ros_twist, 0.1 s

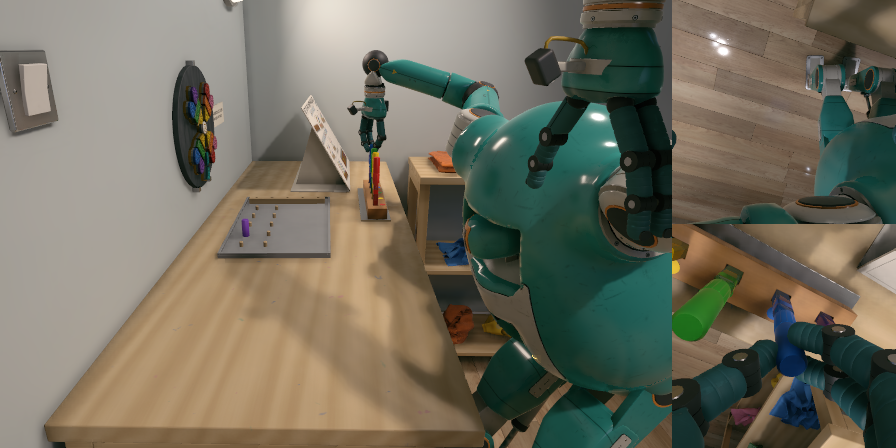R 128 -676 161, -2 -6 -100, 27 -96 5, 5, tips 0 -11 145, 12 10 145, -12 12 146. L 242 285 310, 0 0 -100, 0 -100 0, 126, tips 0 75 145, 12 -74 147, -12 -74 147. Base. Camera 580 646 441, -23 -91 -35, -97 25 0

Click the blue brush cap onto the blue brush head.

right_twist: {linear: {x: 0.000, y: 0.000, z: 0.000}, angular: {x: 0.00, y: 0.00, z: 0.00}}
right_gripper: {position: 0.000}
right_thumb: {thumb_x: 0.000, thumb_y: -0.015, thumb_z: 0.011}
right_index: {index_x: 0.000, index_y: 0.017, index_z: 0.009}
right_middle: {middle_x: 0.000, middle_y: 0.014, middle_z: 0.000}
left_twist: {linear: {x: 0.000, y: 0.000, z: 0.000}, angular: {x: 0.00, y: 0.00, z: 0.00}}
left_gripper: {position: 0.126}
left_thumb: {thumb_x: 0.000, thumb_y: 0.000, thumb_z: 0.000}
left_index: {index_x: 0.000, index_y: 0.000, index_z: 0.000}
left_middle: {middle_x: 0.000, middle_y: 0.000, middle_z: 0.000}
cmd_vel: {linear: {x: 0.000, y: 0.000}, angular: {z: 0.00}}
